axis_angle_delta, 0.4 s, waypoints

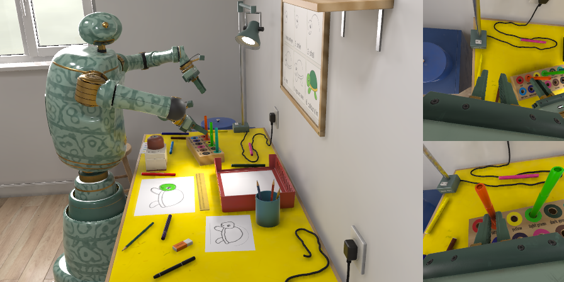R 502 112 86, 80 18 -58, 22 -98 -1, 11. L 511 297 234, 52 -11 -85, -20 -98 0, 23. Base. Camera 460 -1881 769, 3 94 -35, 100 -5 -4

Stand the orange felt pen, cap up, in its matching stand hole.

right position: 0.0 0.1 -0.6; rotation: 0.09 0.99 0.12 0.2; gripper: 2.3
left position: 0.0 0.0 0.0; rotation: -1.00 -0.07 -0.04 0.1; gripper: 2.7
base: 0.0 0.0 0.0
